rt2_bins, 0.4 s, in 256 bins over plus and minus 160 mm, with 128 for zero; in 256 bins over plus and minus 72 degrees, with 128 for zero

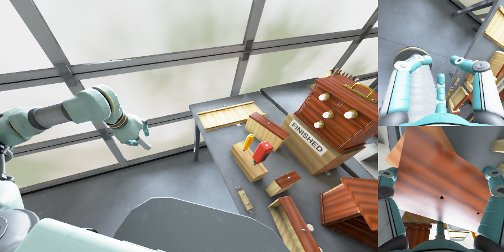R 389 -623 1018, 0 0 -100, -15 99 1, 142, tips 0 -88 141, 79 43 141, -79 43 141. L 404 268 1050, 28 -14 -95, 95 -8 29, 43, tips 0 30 147, 26 -15 147, -26 -15 147. Base. Head 13 47. Camera 102 17 1512, 66 16 -73, 23 -97 0

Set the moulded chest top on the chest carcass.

0 119 101 116 128 128 100 0 128 127 128 128 128 128 128 128 128 128 128 128 128 128 128 178 128 128 128 128 128 128 128 128 128 128 128 128 128 128
